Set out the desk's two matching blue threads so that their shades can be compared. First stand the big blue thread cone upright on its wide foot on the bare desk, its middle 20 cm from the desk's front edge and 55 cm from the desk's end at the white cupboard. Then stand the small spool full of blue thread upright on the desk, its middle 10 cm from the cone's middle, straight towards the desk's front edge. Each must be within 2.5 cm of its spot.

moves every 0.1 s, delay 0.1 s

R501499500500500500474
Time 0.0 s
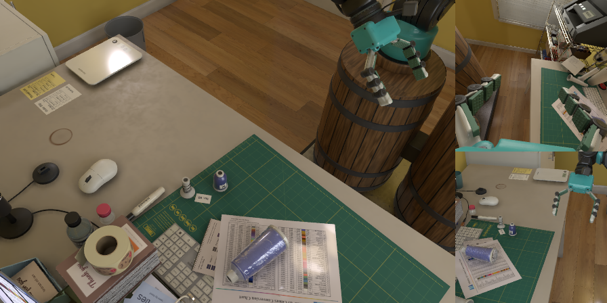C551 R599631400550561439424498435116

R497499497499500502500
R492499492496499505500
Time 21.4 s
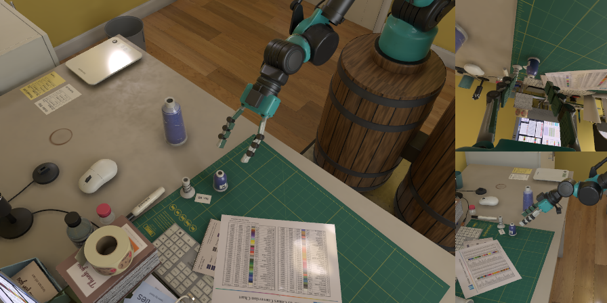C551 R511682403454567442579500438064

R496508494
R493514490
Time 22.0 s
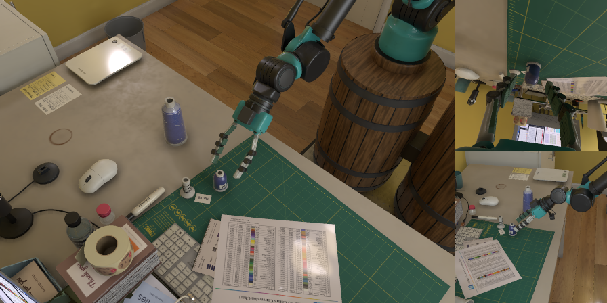C551 R505693395454567442579500438064

R492515489500500500486
R495510492
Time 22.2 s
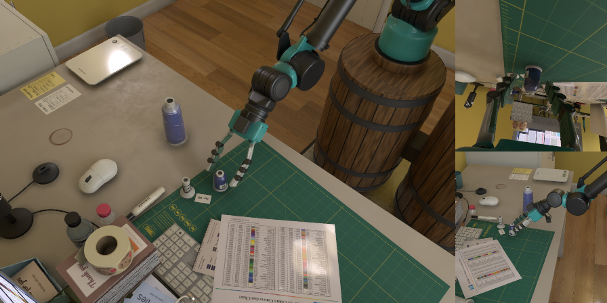C551 R503697393454567441579500438064

R496506495
R498502498
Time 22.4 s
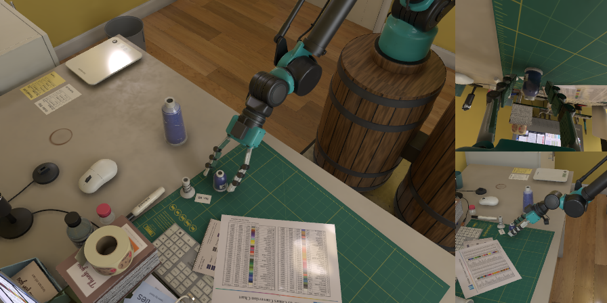C551 R502699391454567442579500438063

R500500499
hold
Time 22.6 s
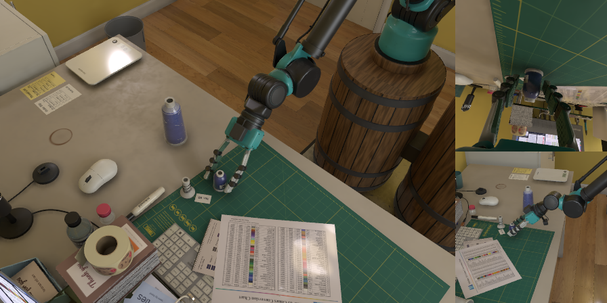C551 R501699391454567442579500438050

R501498500500500500483
hold
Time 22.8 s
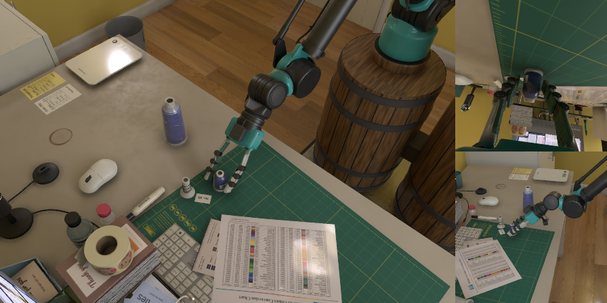C551 R501699391454567442579500438045

hold
R501499501
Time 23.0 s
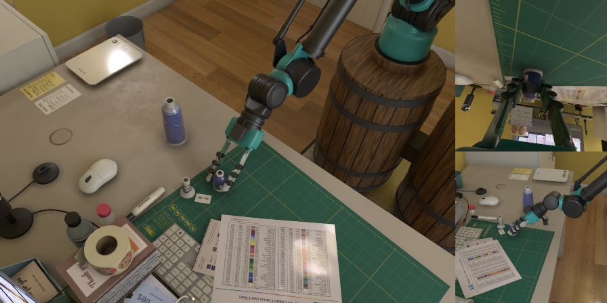C551 R501699391454567442579500438035

R501496501500500500496
R502492502
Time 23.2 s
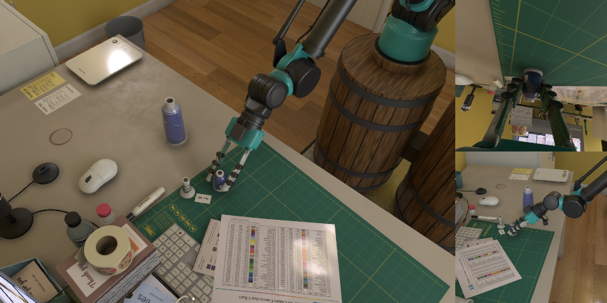C551 R501699391454567442579500438035

R503487504
R504483505
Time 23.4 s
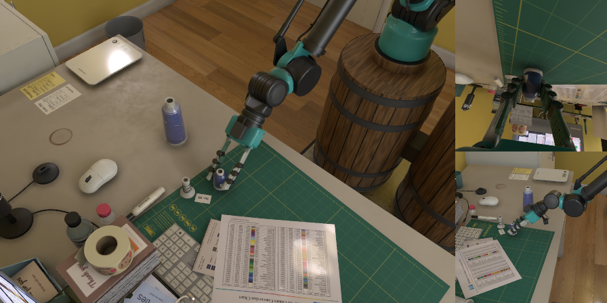C551 R502697392454567442579500438035

R504482505
R504484504
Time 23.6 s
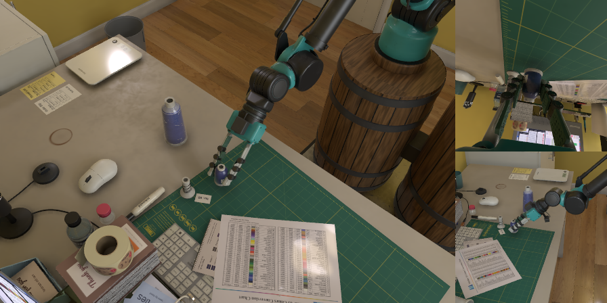C551 R503693393454567442579500438035

R503489503
hold
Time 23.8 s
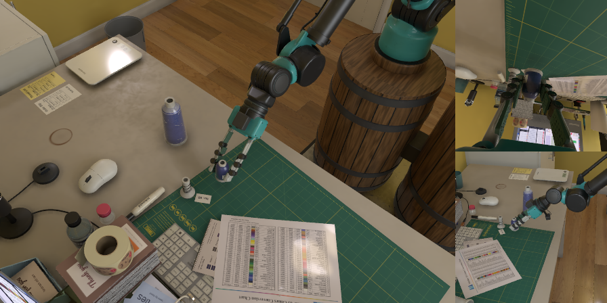C551 R503691393454567442579500438035

hold
R501498500
hold
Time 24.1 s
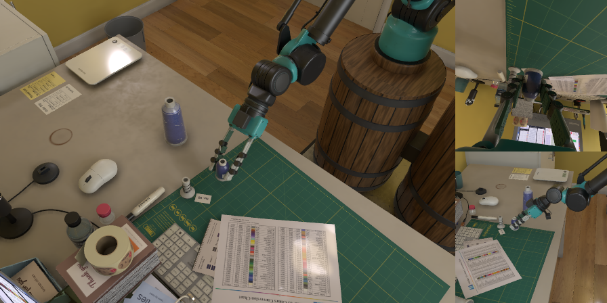C551 R503690393454567442579500438035

R500497504500501500500
R497495511500502500500
R494494521500504500500
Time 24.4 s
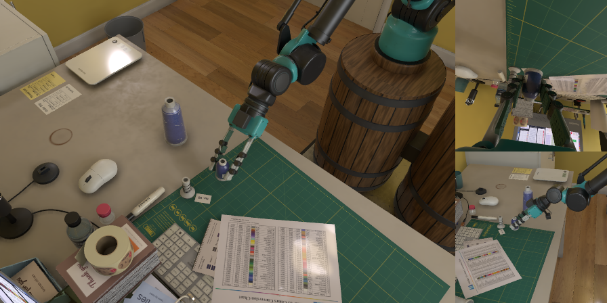C551 R503690395454567442578500437035

R492495530500506500500
R490497537500509500500
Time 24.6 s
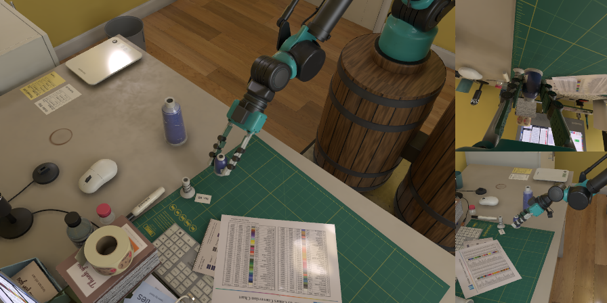C551 R501689400452567444576500435035

R488499545500512500500
R487501550500514501500
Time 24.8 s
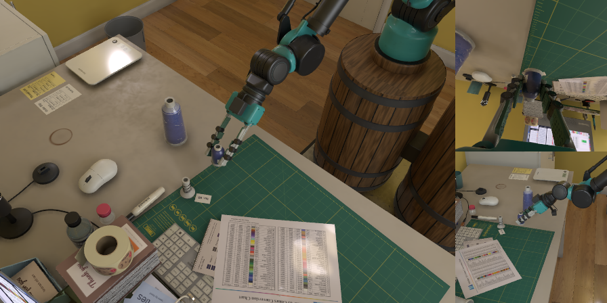C551 R499689409448567447571499429035

R486501552500515501500
R486501552501515500500
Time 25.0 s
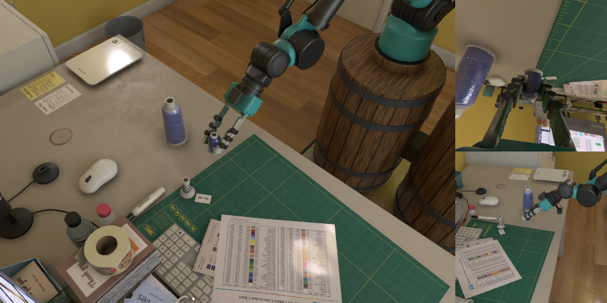C551 R496690420442566453563500422035

R485502553501515500500
R485504551501513500500
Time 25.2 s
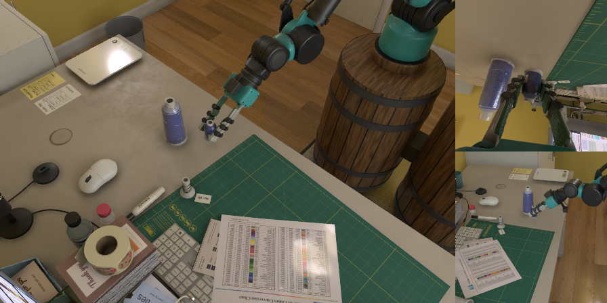C551 R493690431438567459554500416035

R486505548500511500500
R488509539500508500500
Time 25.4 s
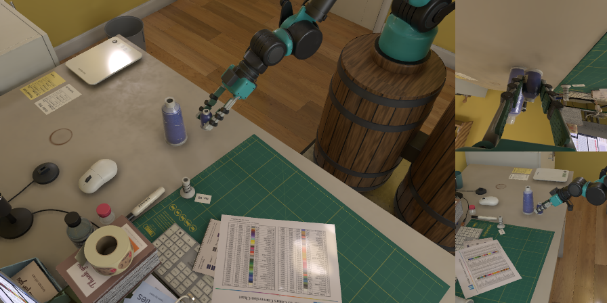C551 R490691442434567465547500411035

R490515525
R493517512
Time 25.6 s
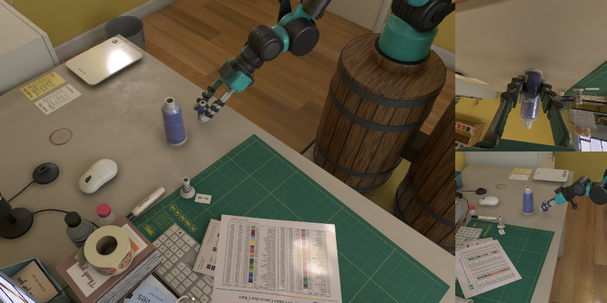C551 R487694450433566468542499409035

R496514503
R499508500
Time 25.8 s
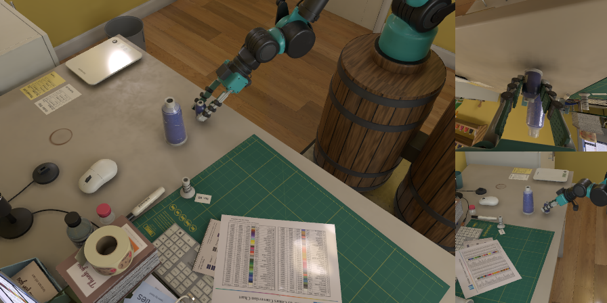C551 R486698452432566468542499409035

hold
hold
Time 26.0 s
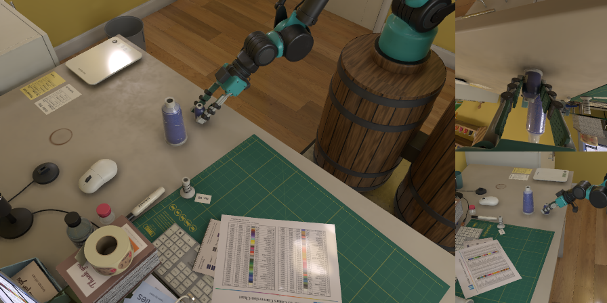C551 R485700452432567469542500409035

R501499500
hold
R501500500500500500525
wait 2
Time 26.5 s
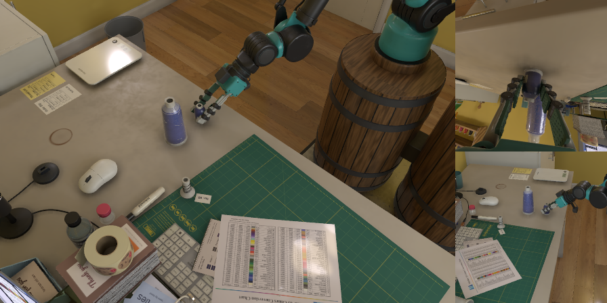C551 R485700452432566469542500409035

hold
hold
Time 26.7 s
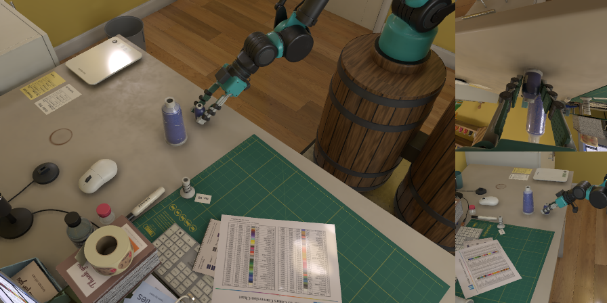C551 R485700452432567469542500409048

hold
hold
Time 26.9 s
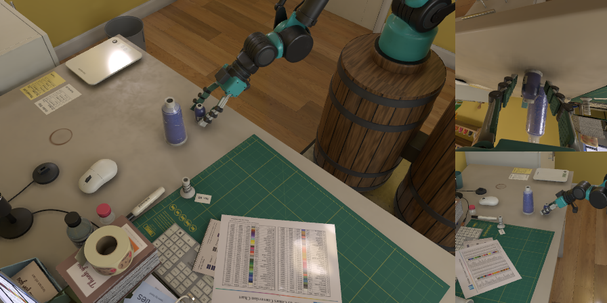C551 R485700452432567469542500409060

hold
R504495502
R510491505
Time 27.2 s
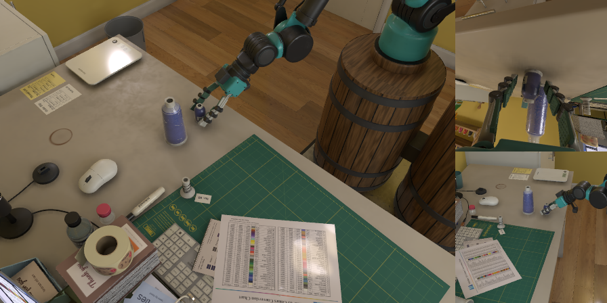C551 R486700452432567469542500409060

R516486508
R521481510
